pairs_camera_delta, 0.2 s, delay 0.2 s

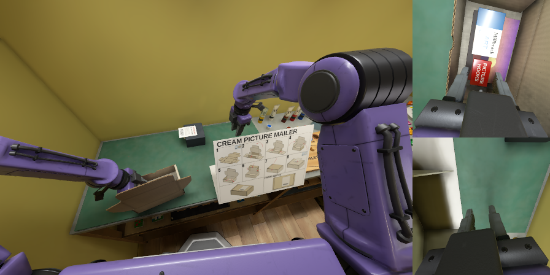R 147 -33 674, 0 64 77, -39 -71 59, 30. L -271 222 598, 27 53 81, 39 71 -59, 51. Base. Head -5 50. Camera 1516, 0 -64 -77

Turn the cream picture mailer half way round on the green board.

R: position x=+0 y=+0 z=+0 | L: position x=-2 y=-10 z=-11 rotation rx=+0.0 ry=+1.0 rz=+1.1 | base forward=+0 left=+0 turn_left=+0.0
